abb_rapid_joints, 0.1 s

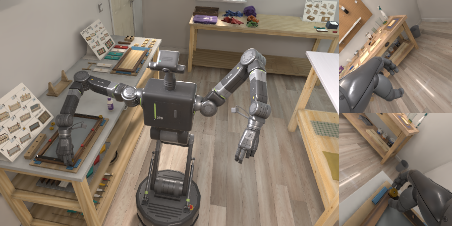R joints 69 105 -80 113 97 -40 -10, 350 -480 59, -1 0 -100, 96 26 -1, 32, tips 15 23 124, 23 70 125, 6 70 125, -10 41 66, -22 40 59. L joints 21 147 -27 120 -20 37 146, 331 394 271, 0 0 -100, -95 30 0, 46, tips 15 -16 124, 24 -77 125, 6 -77 125, -10 -40 66, -22 -39 60. Torso joints 296. Base. Camera 1157 217 1119, -77 -15 -62, -19 98 1
T_ROB_R: MoveAbsJ [69.1,105.0,-79.7,113.0,97.1,-40.4,-10.4], vmax, fine, tool0;
T_ROB_R: g_MoveTo 31.6;
T_ROB_R: Set_thumb [14.9,23.2,124.2];
T_ROB_R: Set_index [23.2,69.9,125.2];
T_ROB_R: Set_middle [5.8,69.8,125.2];
T_ROB_R: Set_ring [-9.7,40.6,65.8];
T_ROB_R: Set_little [-21.6,39.6,58.9];
T_ROB_L: MoveAbsJ [21.3,146.5,-26.9,119.8,-19.6,36.8,146.3], vmax, fine, tool0;
T_ROB_L: g_MoveTo 45.9;
T_ROB_L: Set_thumb [14.8,-16.1,124.2];
T_ROB_L: Set_index [23.7,-76.9,125.2];
T_ROB_L: Set_middle [5.7,-77.0,124.8];
T_ROB_L: Set_ring [-10.2,-39.9,65.7];
T_ROB_L: Set_little [-21.6,-38.9,59.8];
Set_torso [296.2];
Set_base [0.0,0.0,0.0];

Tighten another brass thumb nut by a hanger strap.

T_ROB_R: MoveAbsJ [71.9,102.2,-81.2,105.3,115.4,-47.7,-41.4], vmax, fine, tool0;
T_ROB_R: g_MoveTo 31.7;
T_ROB_R: Set_thumb [15.0,23.1,124.3];
T_ROB_R: Set_index [23.2,69.9,125.1];
T_ROB_R: Set_ring [-9.7,39.8,66.0];
T_ROB_R: Set_little [-20.8,39.6,59.5];
T_ROB_L: g_MoveTo 46.0;
T_ROB_L: Set_thumb [14.9,-16.4,124.2];
T_ROB_L: Set_index [23.7,-76.2,125.1];
T_ROB_L: Set_middle [5.8,-76.9,124.9];
T_ROB_L: Set_ring [-10.4,-40.1,65.8];
T_ROB_L: Set_little [-21.3,-39.1,59.1];
